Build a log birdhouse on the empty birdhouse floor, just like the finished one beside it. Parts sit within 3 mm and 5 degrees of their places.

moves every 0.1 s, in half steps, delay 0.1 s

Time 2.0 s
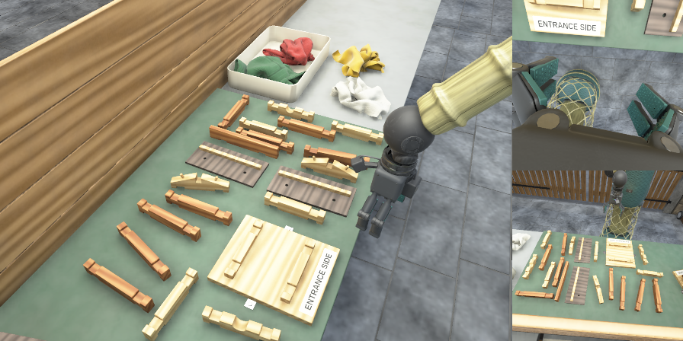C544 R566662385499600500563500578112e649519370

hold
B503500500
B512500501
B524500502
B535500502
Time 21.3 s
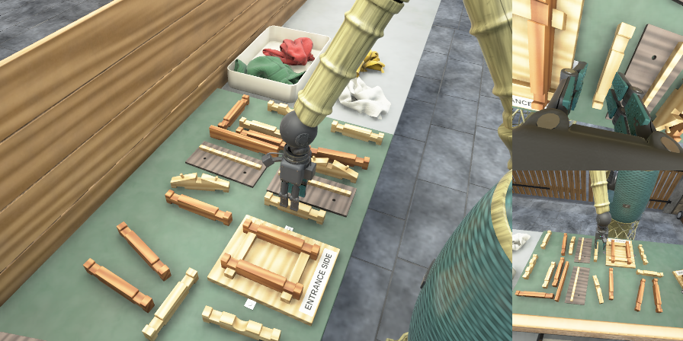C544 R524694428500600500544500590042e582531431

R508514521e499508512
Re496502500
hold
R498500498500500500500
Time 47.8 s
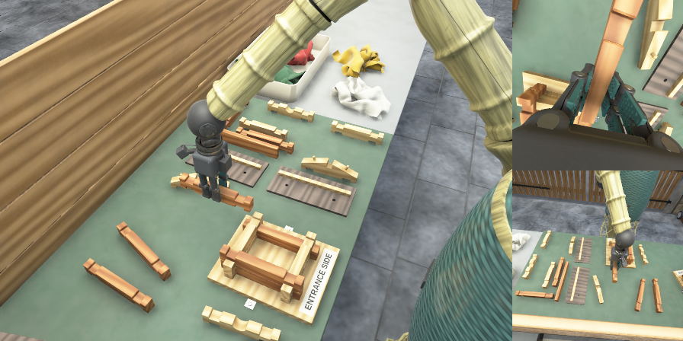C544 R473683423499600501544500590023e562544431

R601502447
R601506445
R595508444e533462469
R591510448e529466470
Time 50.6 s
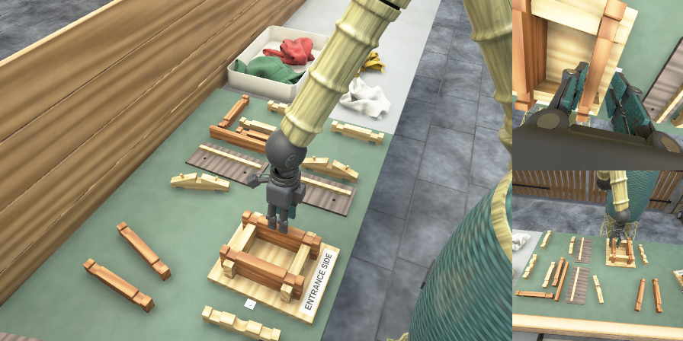C544 R515686405500600501545499590039e578527418

R560486592e575494561
R562496592e569500556
R562502594e567504554
R562504594e566506552
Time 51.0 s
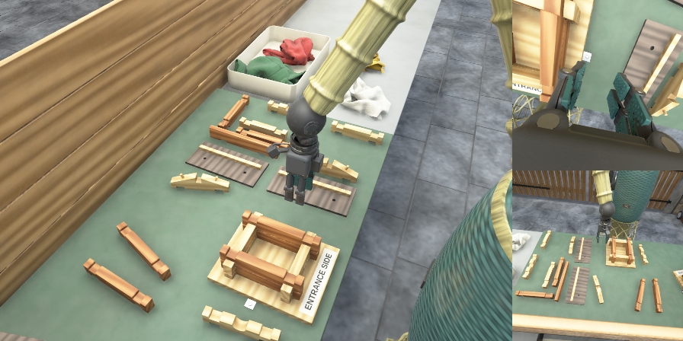C544 R527682424499600500545501590046e595525432

R560506594e564508550
R562510594e564512550
R562512596
R560512596
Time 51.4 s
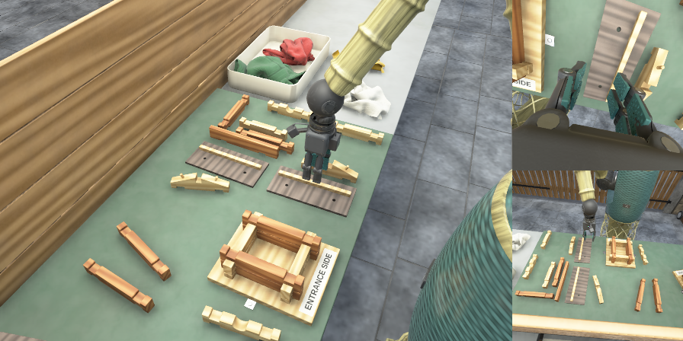C544 R541683444499600500545501589046e610528444

R560512594
R560512594e568524544
R562512594
R562514596
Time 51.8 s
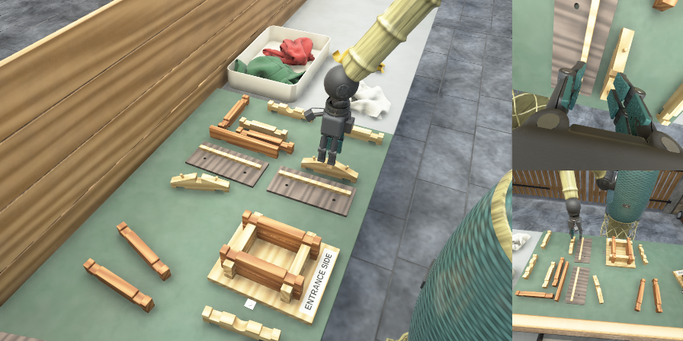C544 R554686464499600500545501590046e625532454

R560514596
R560514594e565532536
R562516594
R562518596500498500500
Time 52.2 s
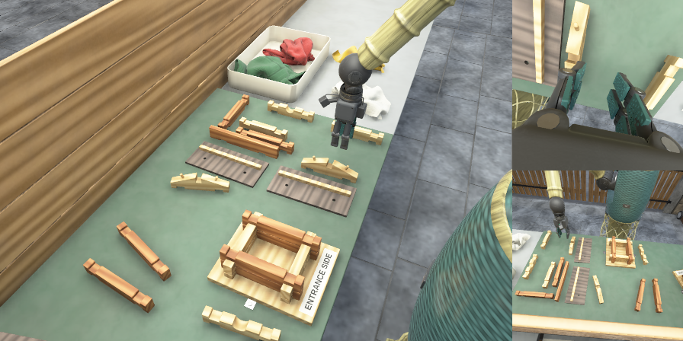C544 R567689485500600500545500589046e641539463

R560516596e558538529
R556516591e552536527
R553518583e542534524
R542518566e528530519
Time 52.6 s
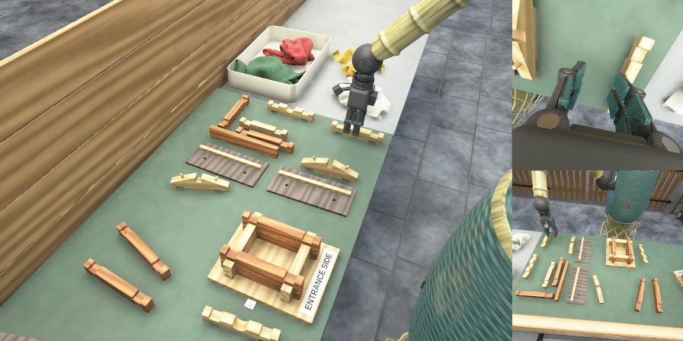C544 R580693505499600499544501590046e655547470

R530518549e517524516
R516510526e505512509
Re498502502
hold
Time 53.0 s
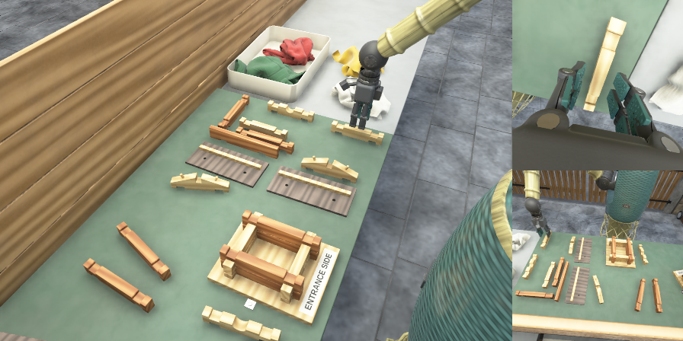C544 R587696516499600499544501590046e660553474

hold
hold
hold
R500520502
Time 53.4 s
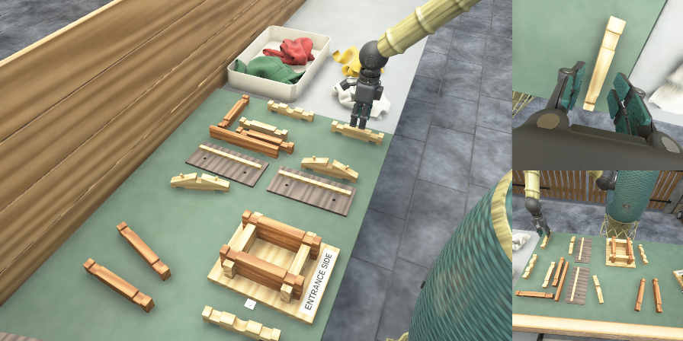C544 R587696516500600500544500590046e660553473

R499540506500500498500
R499552506e478530526
R500550504
R502536500
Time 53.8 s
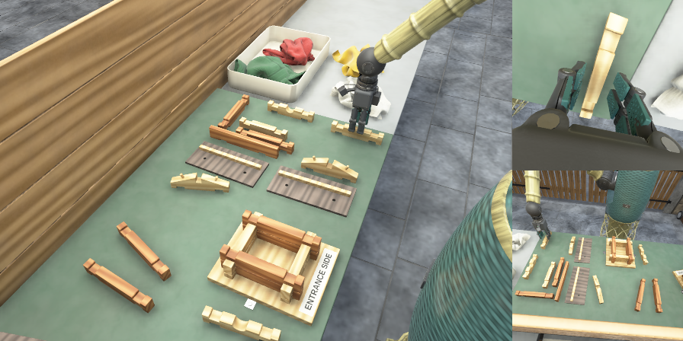C544 R587704517501600499544500590046e656556477

R500520498
R498508496
hold
hold
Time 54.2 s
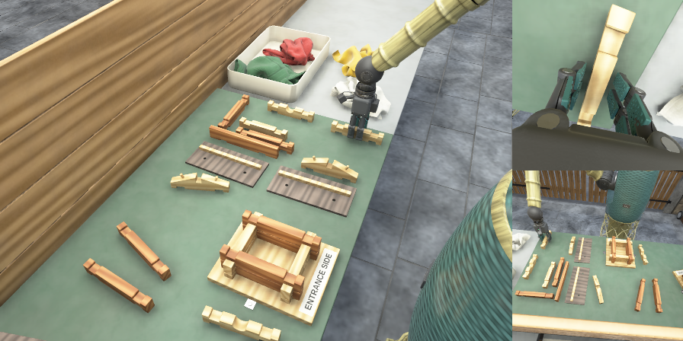C544 R587709517501600500544500590046e653559479

R500498500500500500460
R500498500500500500460
R500498498500500500460
R500500498500500500476
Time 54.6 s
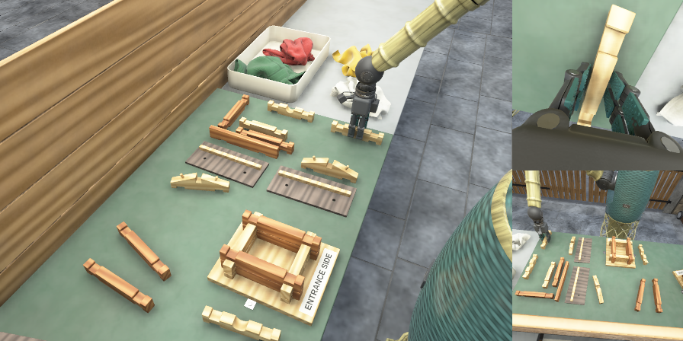C544 R587709517501600500544500590023e653559479

R498496498
R495474493
R487452485500498500500
R469442461500492500500e502468476
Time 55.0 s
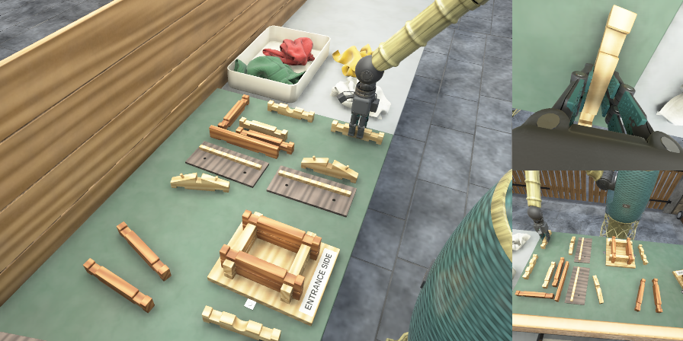C544 R587708517501600499544500590023e654558478

R451446439500484500500e488466475
R441456424500476500500e474466476
R437464420498470500500e470472481
R435468418498468500500e467478485
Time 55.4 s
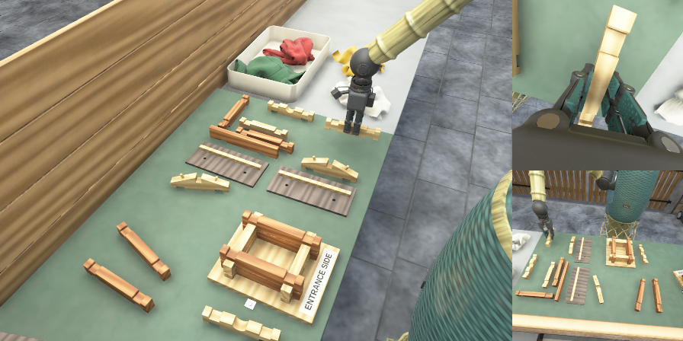C544 R577697505501600500534500594023e651550473

R433472416500468500500e463480487
R433478416500468500500e459484488
R433478416500468502500e457486488
R433480416498468502500e455488488
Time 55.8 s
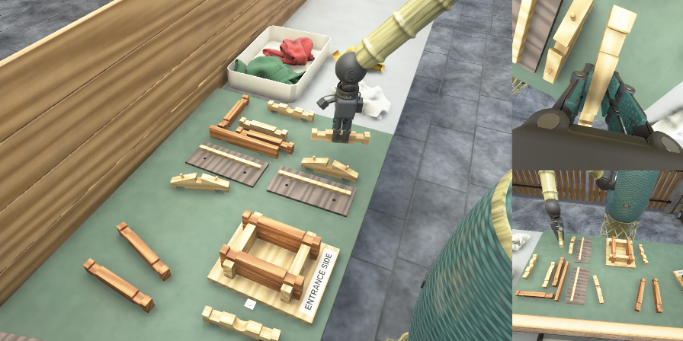C544 R563691487501600501510499599023e642545469

R433482416498468502500e451488488
R431482415500468500500e447490487
R431484415500468500500
R431484415498468502500
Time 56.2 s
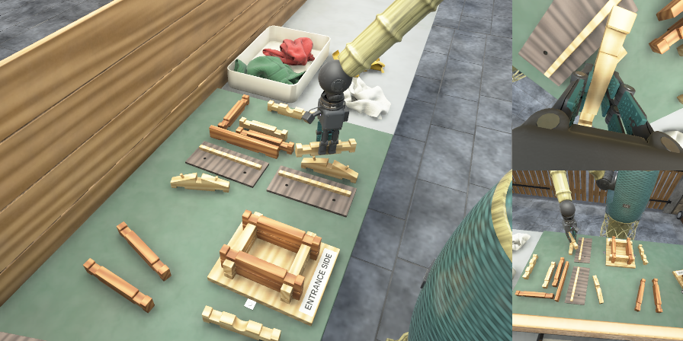C544 R549687469501600501486499599023e631542465

R431486415498468502500
R433486416500468502500e441498487
R431486415500468502500
R431486415498468502500
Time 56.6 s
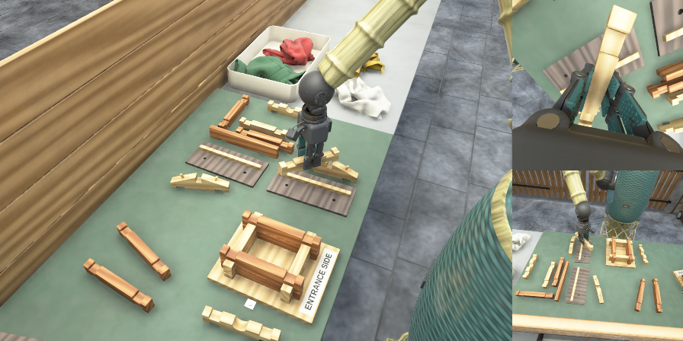C544 R534683451501600501463499593023e617540461

R431488415498468502500
R431488415498468502500e436506480
R431490415500468502500e435510482
R429490415500468502500
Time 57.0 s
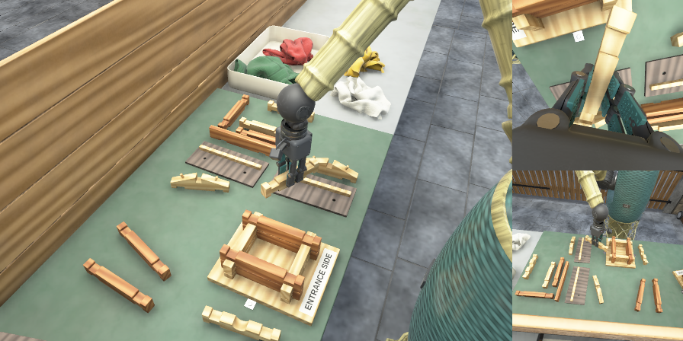C544 R520681432500600501442499581023e602539456

R429492415498468502500
R429492415498468500500
R431496415500468502500e430520474
R435500420500470502500
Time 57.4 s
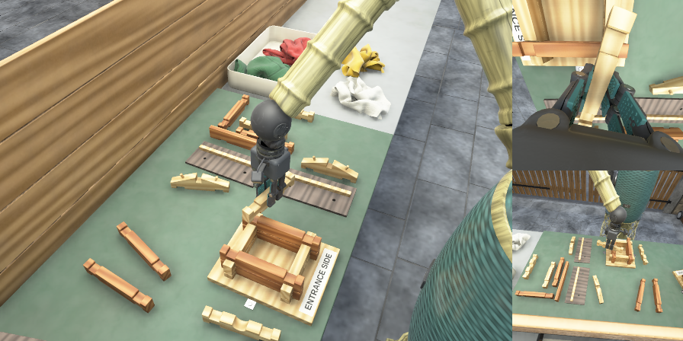C544 R505679414500600501424499565023e587542450

R440506426498472502500
R453512442498476502500
R467518461500482502500
R484514480
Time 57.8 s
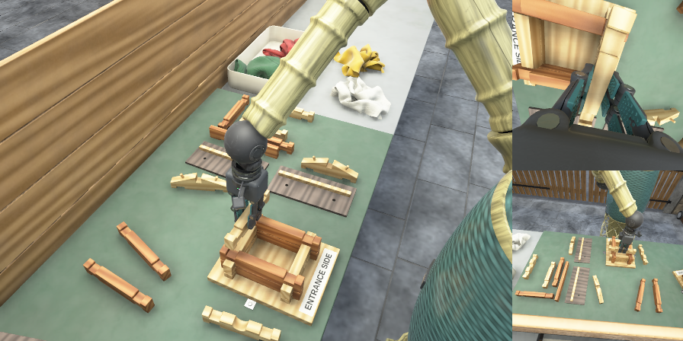C544 R492680398499600501412499548023e573546444

R497504494498498500500
hold
R500500502500500500500
hold
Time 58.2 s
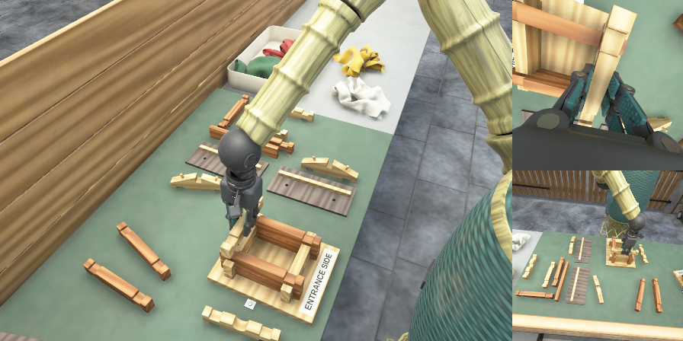C544 R490682396499600500410499544023e570548444

R500514500
R502528502502500498500
R502532502e480516500
R498526500e484516505
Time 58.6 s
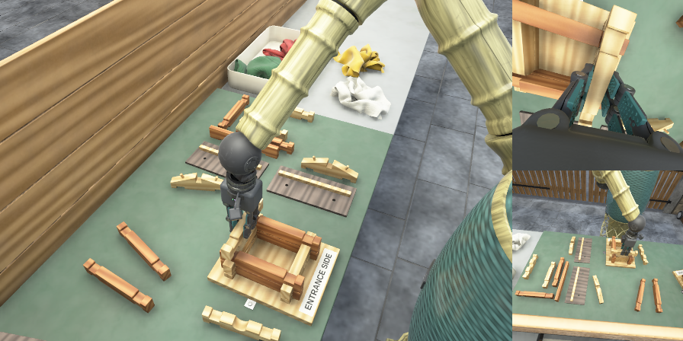C544 R490685396499600501410499544023e568549443

R500520500e488512501
R500516500e490508497
R500512498e492506497
R500508500500500500517e494502497
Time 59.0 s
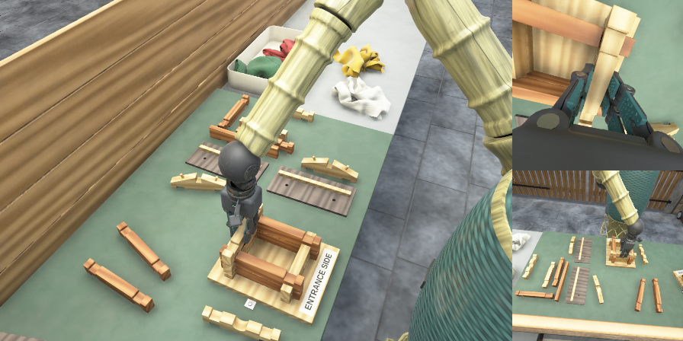C544 R490690396500600501410499544023e565551443

R500504500
hold
hold
R500494500
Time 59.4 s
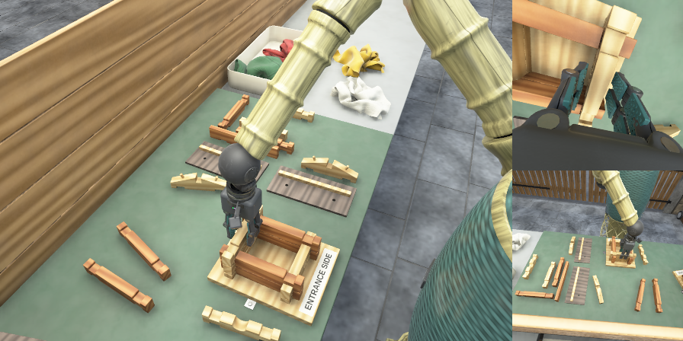C544 R490691396500600501410499544040e564552443

R500470500
R501446494500504500500
R501442470500518500500
R499454448500532500500e504466460
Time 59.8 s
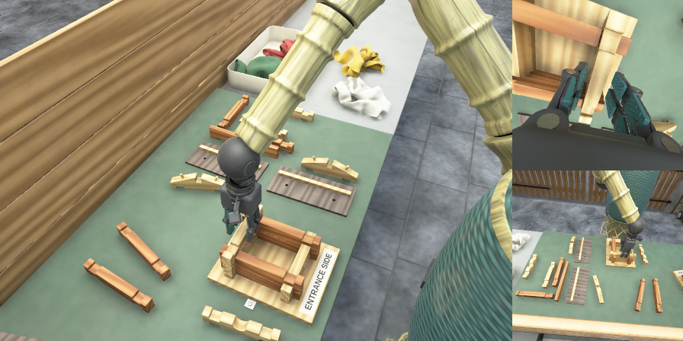C544 R490685396500600501411499545040e568549442

R498476460500524500500e499496490
R497492484e501526532
Re501542554
Re503546556
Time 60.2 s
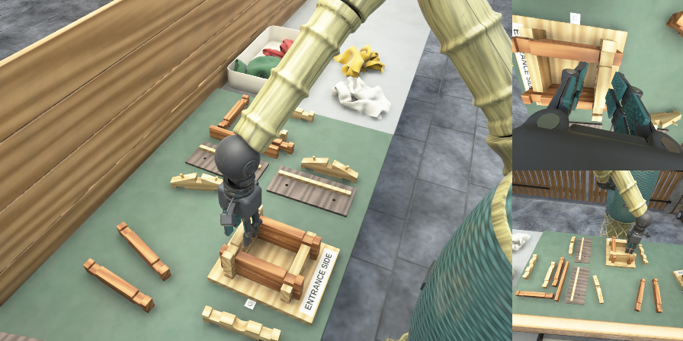C544 R490679388500600502419499558040e568547441

Re501550554
Re501552552
Re501554550
Re502556548
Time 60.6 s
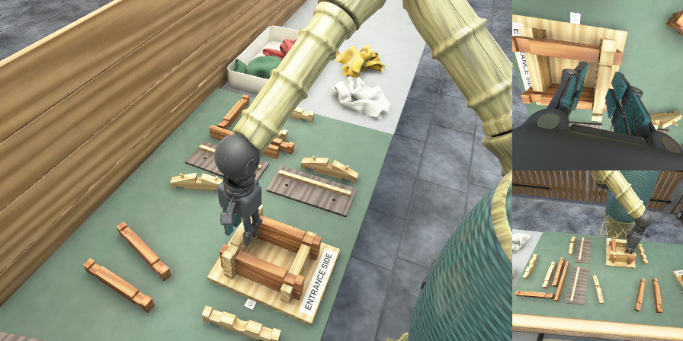C544 R490679388500600501419499558040e569557452

R499500484500514500506e492536523
R498498454500534500500e476500480
R496498429500548500500e463474446
R497500421500554500500e460466434
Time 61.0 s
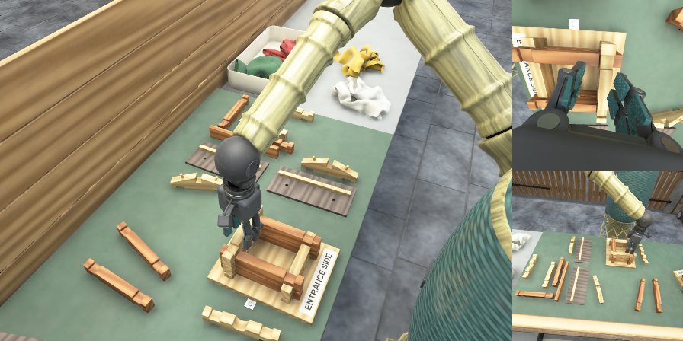C544 R490679385500600501426499568046e567564456

R499504426500556500500e462468430
R499508428500554500500e462472428
R497512427500554500500
R497516427498554500500
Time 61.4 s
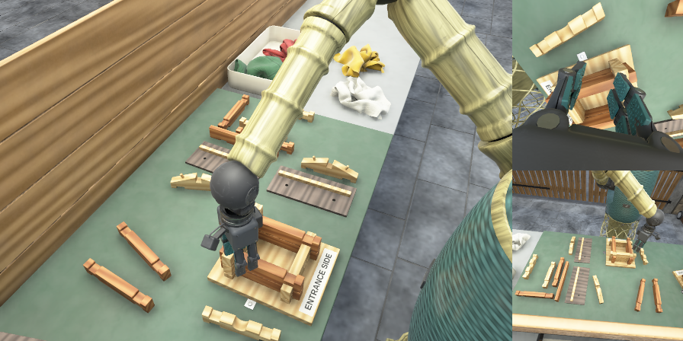C544 R489680368500600501459499591046e558557441

R496524431498554500500
R498530436500554502500e463484420
R497540445500552502500e465492425
R498548456500550500500e466498431
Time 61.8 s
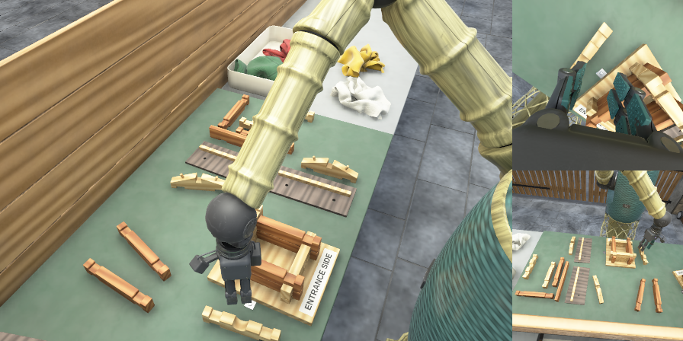C544 R488685353500600501498499600046e550552424

R499546472500544500500e473502443
R501538488500532502500e482502460
R502526496498520502500e490500477
Re495500490
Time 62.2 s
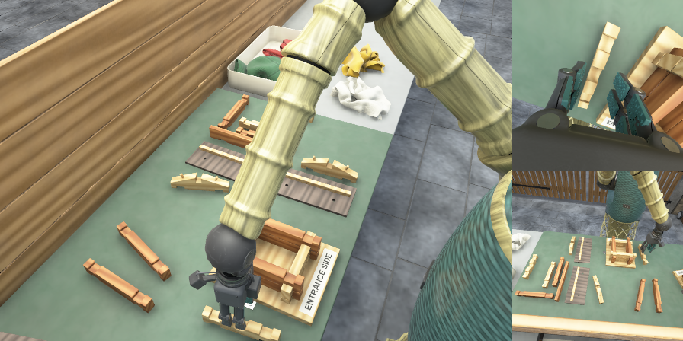C544 R488695347500600501530499595046e544552411

R500502500500502500500
hold
hold
R502522496
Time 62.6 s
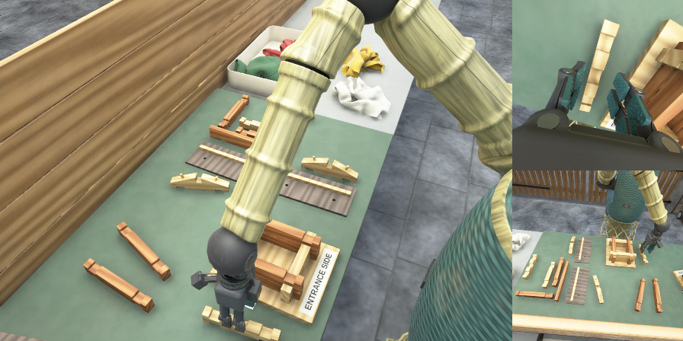C544 R488696347500600500534500594046e543552409

R505544494500500502500
R503556494e474524476
R500550496e474526480
R502538500e479520484
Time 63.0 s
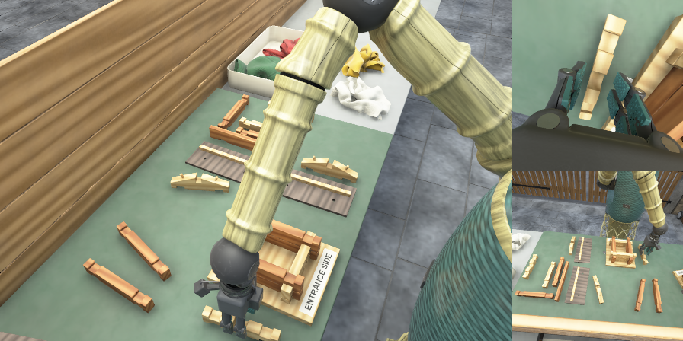C544 R488704346499600500534500594046e539555406

R502522502500500500460e489510489
R500510500500500500460e495506493
R500504500502500500460e498502498
R500500500502500500470
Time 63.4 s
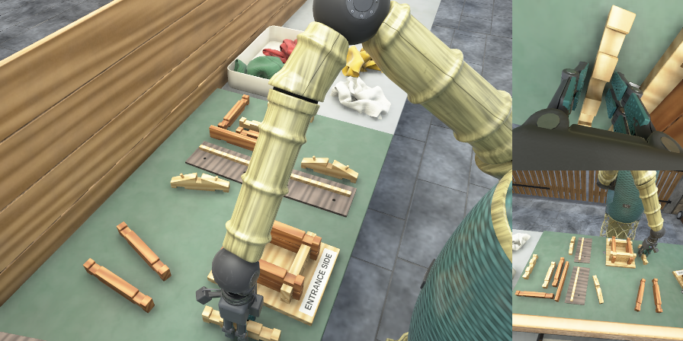C544 R489710346499600500534500594030e536558403

hold
hold
R500496500
R500476500
R502450500500498502500
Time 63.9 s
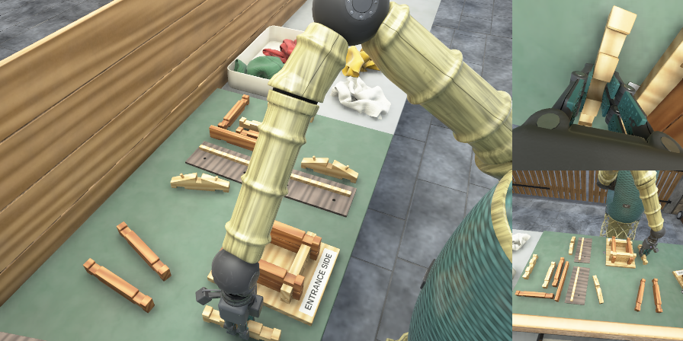C544 R489710346500600501534499594024e536558403

R506428505498484500500e538470544
R513418511500468498500e544476566
R518416520500456498500e549480579
R528420527500448500500
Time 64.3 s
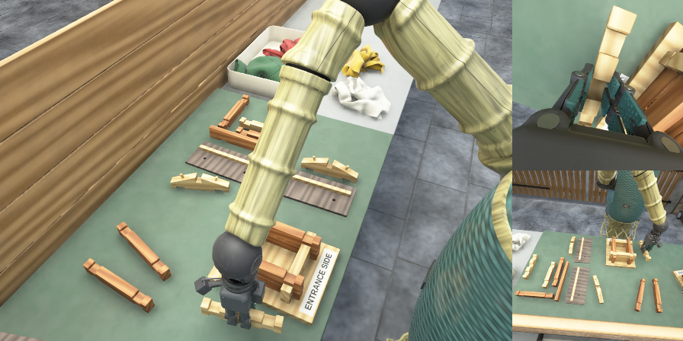C544 R490696347499600501522500597024e544552411

R537430533500444498500
R544440542500444498500e558494588
R552452551500444498500e562500592
R557462555500446498500e564504588
